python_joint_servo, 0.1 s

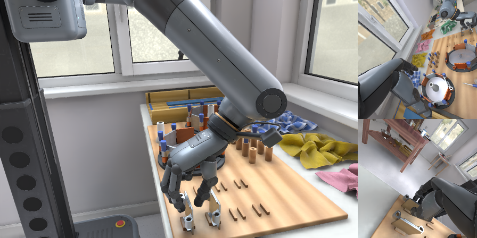R joints 52 78 -103 60 -70 84 -13, 332 -545 69, -8 0 -100, -100 3 8, 17, tips 17 30 123, 25 64 125, 6 64 125, -13 40 66. L joints 76 55 -76 105 -106 46 -158, 499 -30 274, 1 -1 -100, -65 76 -1, 96, tips 17 13 122, 29 -106 123, 6 -107 125, -18 -107 121. Torso joints 757. Base. Camera 236 -916 368, 20 92 -34, 97 -23 -4
right.servo_j([0.909, 1.362, -1.793, 1.049, -1.219, 1.472, -0.228])
right.gripper.move(0.017)
right.move_thumb(0.017, 0.030, 0.123)
right.move_index(0.025, 0.064, 0.125)
right.move_middle(0.006, 0.064, 0.125)
right.move_ring(-0.013, 0.040, 0.066)
left.servo_j([1.325, 0.953, -1.328, 1.833, -1.848, 0.812, -2.757])
left.gripper.move(0.096)
left.move_thumb(0.017, 0.013, 0.122)
left.move_index(0.029, -0.106, 0.123)
left.move_middle(0.006, -0.107, 0.125)
left.move_ring(-0.018, -0.107, 0.121)
torso.move(0.757)
base.move(0.000, 0.000, 0.000)

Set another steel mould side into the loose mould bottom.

right.servo_j([0.902, 1.356, -1.793, 1.045, -1.218, 1.465, -0.227])
right.gripper.move(0.018)
right.move_thumb(0.017, 0.030, 0.124)
right.move_middle(0.006, 0.065, 0.125)
right.move_ring(-0.013, 0.040, 0.067)
left.servo_j([1.325, 0.954, -1.328, 1.835, -1.848, 0.812, -2.757])
